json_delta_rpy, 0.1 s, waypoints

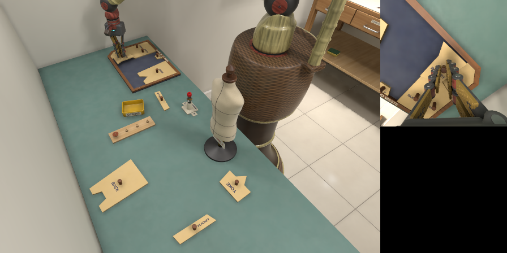R 574 -576 53, 0 0 -100, 77 -64 0, 12. Base. Camera 790 725 852, -29 -59 -75, -89 45 -1

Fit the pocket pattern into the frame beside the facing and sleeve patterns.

{"arm": {"position": {"x": 0.8, "y": 0.2, "z": -0.4}, "rotation": {"roll": 0.0, "pitch": 0.1, "yaw": 0.1}, "grip": 0.05}, "base": {"forward": 0.0, "left": -0.1, "turn_left": 0.0}}
